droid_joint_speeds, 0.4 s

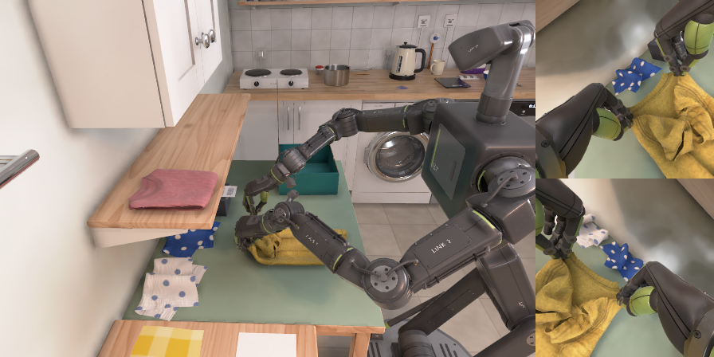R joints 71 37 -86 88 35 -51 63, 623 -140 914, 17 7 -98, 98 11 18, 0, tips 15 40 124, 21 46 124, 6 51 126, -12 47 122, -28 49 109. L joints 56 18 -62 77 33 -52 40, 628 3 908, 15 -19 -97, -93 31 -21, 0, tips 16 -39 123, 22 -50 126, 5 -46 125, -13 -47 122, -27 -49 109. Torso joints 458. Base. Camera 514 836 1625, 5 -86 -51, -100 -4 -3

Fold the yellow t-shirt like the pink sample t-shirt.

[0.01, 0.18, -0.01, 0.46, -0.26, -0.20, 0.27, 1.00, 0.000, 0.000, 0.000, 0.000, 0.000, 0.000, 0.000, 0.000, 0.000, 0.000, 0.000, 0.000, 0.000, 0.000, 0.000, -0.12, 0.17, 0.02, 0.56, -0.31, -0.21, 0.30, 1.00, 0.000, 0.000, 0.000, 0.000, 0.000, 0.000, 0.000, 0.000, 0.000, 0.000, 0.000, 0.000, 0.000, 0.000, 0.000, -0.002, 0.000, 0.000, 0.000]
